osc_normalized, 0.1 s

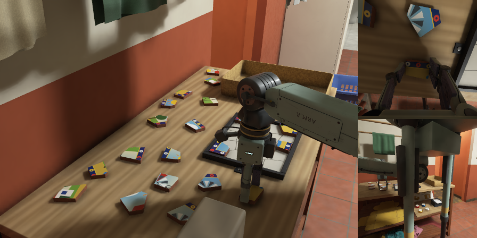R 649 99 32, 0 0 -100, -21 -98 0, 55. Base. Camera 707 776 560, 14 -87 -47, -99 -16 0

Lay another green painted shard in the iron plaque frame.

[-0.019, -0.042, 0.062, -0.001, 0.000, -0.111, 0.18, 0.000, 0.000, 0.000]
